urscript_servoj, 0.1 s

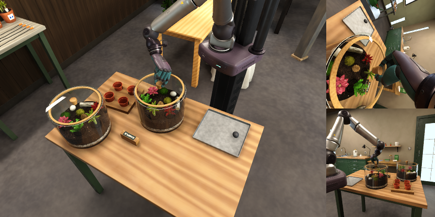R joints -23 33 -47 108 -105 -77 5, 510 33 240, 48 13 -87, -26 97 0, 14, tips 15 27 124, 15 66 125, 7 45 63, -10 43 56, -22 42 51. Torso joints 785. Base. Camera 924 678 930, -36 -55 -75, -81 59 -4
servoj([-0.3930, 0.5790, -0.8201, 1.8905, -1.8382, -1.3461, 0.0892])
rq_move(219)
set_thumb([0.015, 0.027, 0.124])
set_index([0.015, 0.066, 0.125])
set_middle([0.007, 0.045, 0.063])
set_ring([-0.010, 0.043, 0.056])
set_little([-0.022, 0.042, 0.051])
set_torso([0.785])
set_base([0.000, 0.000, 0.0000])

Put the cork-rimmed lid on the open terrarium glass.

servoj([-0.3868, 0.5947, -0.8107, 1.8993, -1.8232, -1.3391, 0.0675])
rq_move(255)
set_thumb([0.016, 0.056, 0.113])
set_index([0.020, 0.036, 0.113])
set_little([-0.021, 0.041, 0.051])
